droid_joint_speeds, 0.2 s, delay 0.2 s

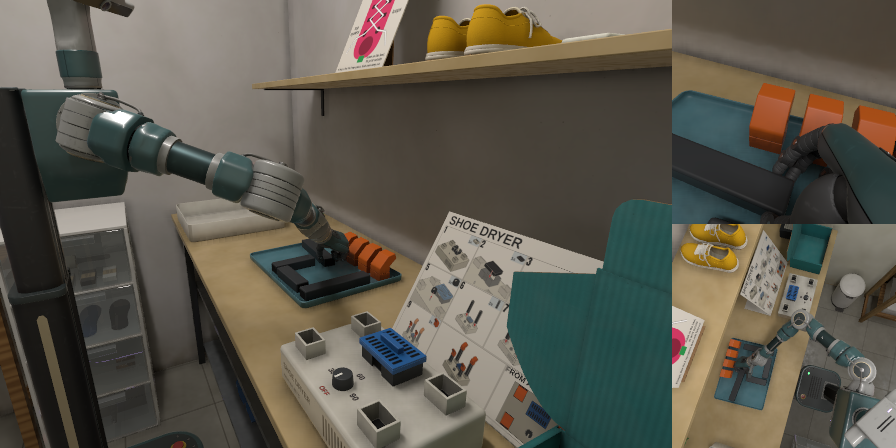R joints 68 34 -102 85 32 -29 97, 617 -8 35, 2 48 -88, 100 -3 0, 35, tips 15 21 125, 24 71 126, 6 71 126, -10 40 66, -22 39 60. Torso joints 751. Base. Camera 93 -1032 497, 45 84 -30, 88 -48 -1

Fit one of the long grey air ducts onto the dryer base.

[0.10, 0.06, 0.00, 0.13, 0.10, -0.08, -0.04, 0.83, 0.005, 0.035, -0.028, -0.001, -0.025, -0.012, -0.005, -0.023, -0.015, 0.000, 0.000, -0.005, 0.000, 0.000, 0.000, 0.000, 0.000, 0.000, 0.00]
